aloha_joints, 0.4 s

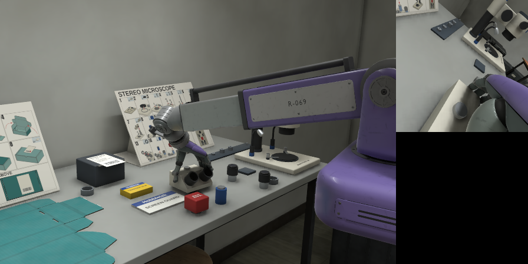R joints 12 75 200 -37 -80 101, 679 -246 42, 0 0 -100, -26 -97 0, 93, tips 15 -13 120, 21 110 115, 4 107 122, -13 108 118, -28 102 98. Torso joints 700. Base. Camera -58 901 530, 51 -82 -24, -85 -53 3
[0.208, 1.308, 0.200, -0.653, -1.392, 1.770, 1.00, 0.015, -0.013, 0.120, 0.021, 0.110, 0.115, 0.004, 0.107, 0.122, -0.013, 0.108, 0.118, -0.028, 0.102, 0.098, 0.700, 0.000, 0.000, 0.000]

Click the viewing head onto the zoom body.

[0.214, 1.329, 0.196, -0.652, -1.405, 1.755, 0.97, 0.015, 0.015, 0.123, 0.020, 0.100, 0.117, 0.005, 0.094, 0.124, -0.012, 0.103, 0.120, -0.028, 0.102, 0.098, 0.700, 0.000, 0.000, 0.000]
